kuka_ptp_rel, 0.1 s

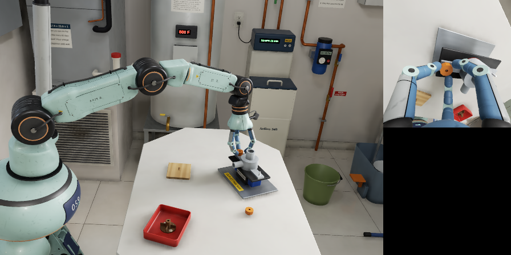R joints -24 62 40 -13 71 107, 652 253 97, 11 -13 -99, 18 -97 15, 29, tips 0 -22 146, 21 7 147, -18 14 146. Torso joints 302. Base. Camera 475 -980 807, -1 89 -45, 100 4 5

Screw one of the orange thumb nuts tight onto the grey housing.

PTP_REL {A1 0.03, A2 -1.16, A3 0.46, A4 0.01, A5 0.37, A6 -0.59}
GRIP(31.9)
SET_thumb({thumb_x 0.0, thumb_y -1.1, thumb_z 0.1})
SET_index({index_x 1.3, index_y 1.8, index_z 0.1})
SET_middle({middle_x -1.4, middle_y 0.1, middle_z 0.1})
